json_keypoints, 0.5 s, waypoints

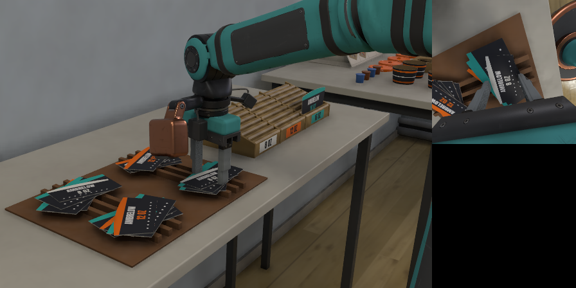R 502 -205 27, 0 0 -100, -97 24 0, 60. Camera 16 602 430, 48 -81 -34, -86 -51 2
{"arm": {"points": [502.0, -204.6, 147.3, 541.1, -214.2, 27.4, 463.4, -195.1, 27.2]}}

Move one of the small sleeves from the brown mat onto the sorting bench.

{"arm": {"points": [501.0, -205.7, 155.0, 533.5, -214.2, 35.0, 468.4, -197.0, 35.0]}}
